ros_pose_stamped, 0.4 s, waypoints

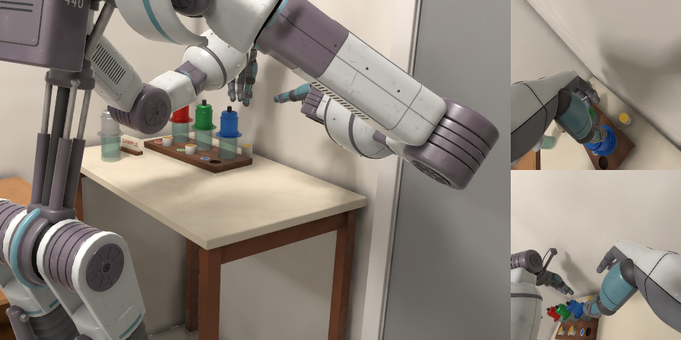R 675 -60 261, 33 91 -25, 94 -35 0, 50, tips 21 10 153, 21 106 155, 9 54 93. L 851 211 195, -5 1 -100, -59 -80 2, 59, tips 21 -18 153, 34 -97 155, 10 -98 155. Base. Camera -803 -813 581, 82 48 -30, 51 -86 4
right_pose: {position: {x: 0.6749, y: -0.0596, z: 0.2605}, orientation: {x: -0.650, y: -0.452, z: -0.501, w: 0.351}}
right_gripper: {position: 0.0498}
right_thumb: {thumb_x: 0.0213, thumb_y: 0.0099, thumb_z: 0.1533}
right_index: {index_x: 0.0213, index_y: 0.1062, index_z: 0.1549}
right_middle: {middle_x: 0.0085, middle_y: 0.0540, middle_z: 0.0927}
left_pose: {position: {x: 0.8514, y: 0.2106, z: 0.1952}, orientation: {x: 0.949, y: -0.313, z: -0.024, w: 0.004}}
left_gripper: {position: 0.0589}
left_thumb: {thumb_x: 0.0209, thumb_y: -0.0183, thumb_z: 0.1534}
left_index: {index_x: 0.0342, index_y: -0.0975, index_z: 0.1550}
left_middle: {middle_x: 0.0095, middle_y: -0.0978, middle_z: 0.1546}
base: {forward: 0.0000, left: 0.0000, turn_left: 0.000}

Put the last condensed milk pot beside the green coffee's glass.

right_pose: {position: {x: 0.6747, y: -0.0588, z: 0.2592}, orientation: {x: -0.650, y: -0.452, z: -0.500, w: 0.351}}
right_gripper: {position: 0.0502}
right_thumb: {thumb_x: 0.0213, thumb_y: 0.0100, thumb_z: 0.1533}
right_index: {index_x: 0.0214, index_y: 0.1064, index_z: 0.1549}
right_middle: {middle_x: 0.0085, middle_y: 0.0540, middle_z: 0.0929}
left_pose: {position: {x: 0.8903, y: 0.2089, z: 0.1090}, orientation: {x: 0.910, y: -0.415, z: -0.001, w: 0.000}}
left_thumb: {thumb_x: 0.0209, thumb_y: -0.0187, thumb_z: 0.1534}
left_index: {index_x: 0.0338, index_y: -0.0969, index_z: 0.1550}
base: {forward: -0.0001, left: -0.0001, turn_left: 0.000}
